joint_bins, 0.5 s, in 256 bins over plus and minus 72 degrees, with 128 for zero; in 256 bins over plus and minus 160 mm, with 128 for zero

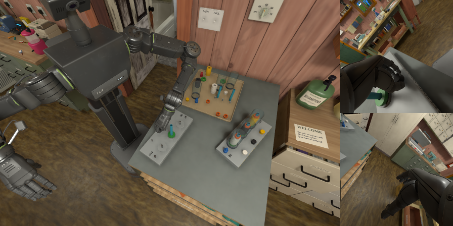R joints 109 113 -82 140 -92 79 -152, 324 -383 1173, 0 0 -100, 100 0 0, 81, tips 13 -10 103, 18 89 104, 3 90 105, -11 90 102, -24 88 86. L joints 60 51 -91 121 76 -45 -24, 356 69 910, 0 0 -100, 0 100 0, 20, tips 14 -23 105, 21 -56 105, 3 -54 106, -8 -36 47, -18 -35 42. Torso joints 801. Base. Camera 697 -198 1651, -41 41 -81, 75 67 -4

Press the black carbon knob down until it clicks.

128 128 128 128 128 128 128 255 128 128 128 128 128 128 128 128 128 128 128 128 128 128 128 130 129 129 130 129 126 130 89 127 130 127 127 127 128 130 124 128 128 130 133 128 130 133 128 128 128 128
